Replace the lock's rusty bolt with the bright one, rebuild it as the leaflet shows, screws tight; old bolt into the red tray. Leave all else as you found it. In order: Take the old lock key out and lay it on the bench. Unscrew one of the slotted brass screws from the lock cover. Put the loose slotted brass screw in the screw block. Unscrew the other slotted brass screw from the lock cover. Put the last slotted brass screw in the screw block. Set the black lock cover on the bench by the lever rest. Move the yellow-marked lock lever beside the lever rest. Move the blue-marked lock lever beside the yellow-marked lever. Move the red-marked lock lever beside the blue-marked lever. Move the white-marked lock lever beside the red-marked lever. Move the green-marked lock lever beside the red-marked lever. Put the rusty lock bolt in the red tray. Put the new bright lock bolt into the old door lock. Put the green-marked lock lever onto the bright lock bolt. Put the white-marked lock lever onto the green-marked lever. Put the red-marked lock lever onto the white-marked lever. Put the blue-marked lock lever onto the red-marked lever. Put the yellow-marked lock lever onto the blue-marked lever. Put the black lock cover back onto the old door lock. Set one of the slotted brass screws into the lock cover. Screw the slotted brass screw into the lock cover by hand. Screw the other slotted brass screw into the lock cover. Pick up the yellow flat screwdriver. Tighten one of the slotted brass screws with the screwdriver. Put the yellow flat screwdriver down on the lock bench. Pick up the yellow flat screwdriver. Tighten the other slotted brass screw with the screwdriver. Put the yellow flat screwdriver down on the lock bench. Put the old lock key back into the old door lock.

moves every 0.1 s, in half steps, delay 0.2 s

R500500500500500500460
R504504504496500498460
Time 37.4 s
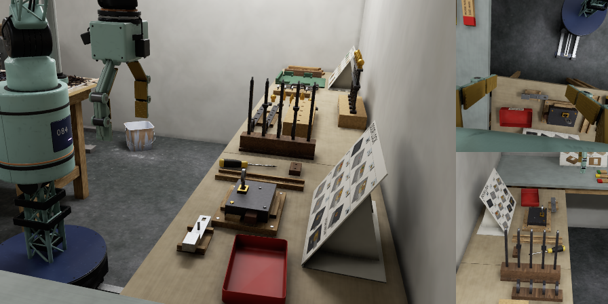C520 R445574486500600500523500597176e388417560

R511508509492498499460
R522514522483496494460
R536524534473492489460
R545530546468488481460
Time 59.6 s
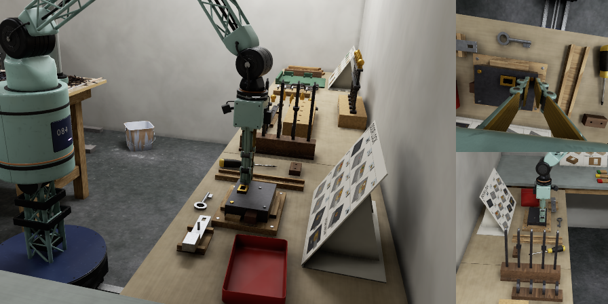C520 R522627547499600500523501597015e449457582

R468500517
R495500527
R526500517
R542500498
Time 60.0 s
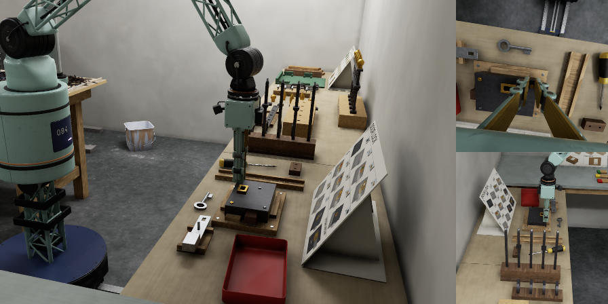C520 R516627548501600500523500597015e447454581

R530502481
R505500473
R474500483
R458500500
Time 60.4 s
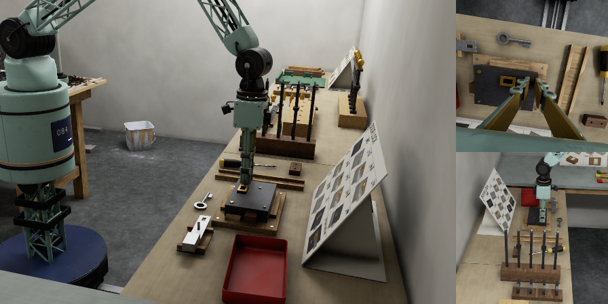C520 R522628547499600500523501597015e449457582

R468500519
R495500527
R526500517
R542500500
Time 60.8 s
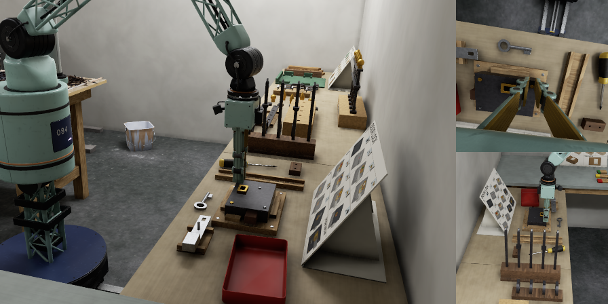C520 R516627548501600500523500597015e446454581

R533502490
R511502487
R493500493
R488500497
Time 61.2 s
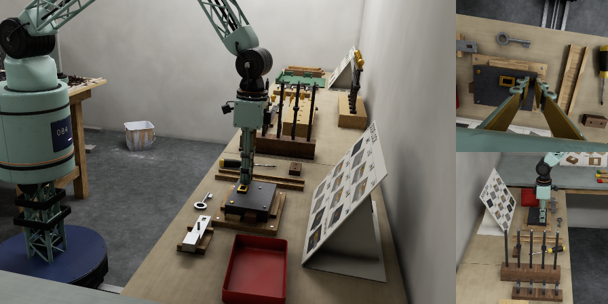C520 R522627548499600500523501597016e449457583

hold
R496500500
hold
hold
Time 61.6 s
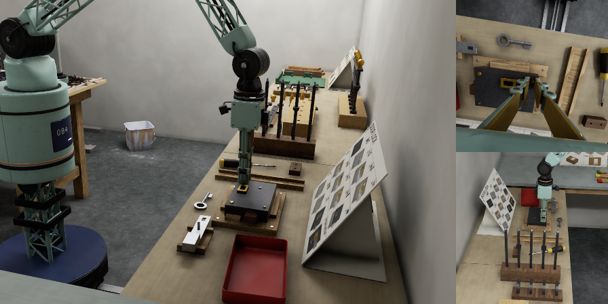C520 R520628547500600500523500597015e448456582

R502500500500500500485
R502500502
hold
R500500500500498500500
R500498500500486500500
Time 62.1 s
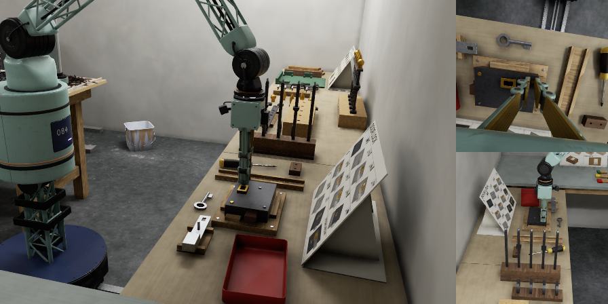C520 R520628548500600500523500597010e448456582

R500496502500474500500
R500494502500470500500
R500494502500468500500
R500494502500468500500
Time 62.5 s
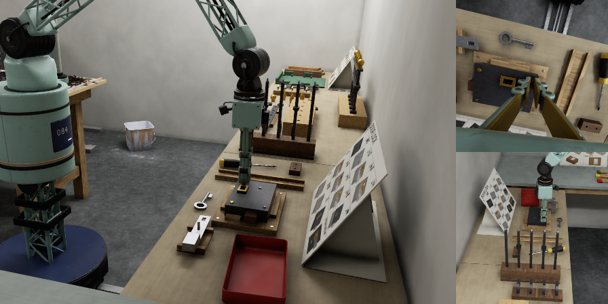C520 R520628548500600500513500599010e448456582

R500494502500468500500
R500494502500468500500
R498494502500470500500
R500494502500482500500
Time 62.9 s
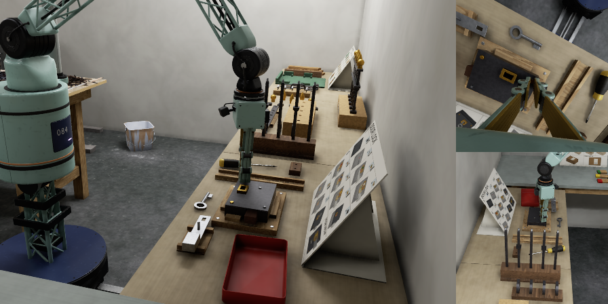C520 R520628548500600500489500599010e448456582

hold
hold
R500500500
hold
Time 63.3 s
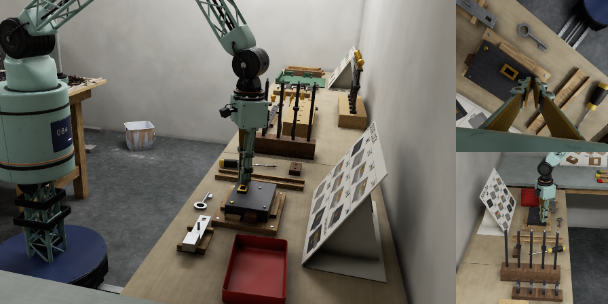C520 R520628548500600500475500597010e448455582

hold
hold
R500500500500500500510
R500500500500500500505
hold
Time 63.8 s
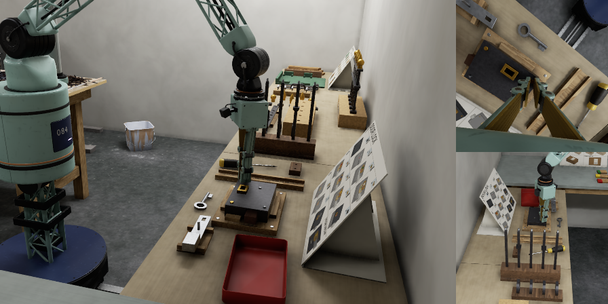C520 R520628548500600500475500597010e448456582

hold
hold
R500498500500510500500
R502498500500524500500
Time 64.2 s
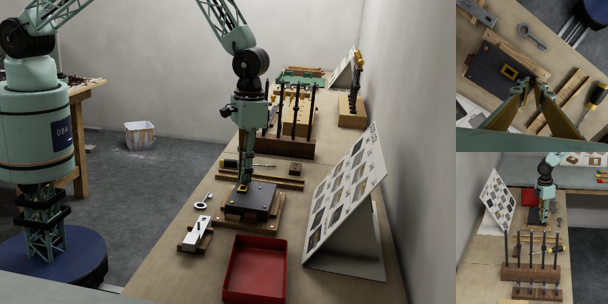C520 R520628548500600500475500597015e448456582

R504498498500532500500
R504500498500532500500
R504502498500532500500
R504502498500532500500
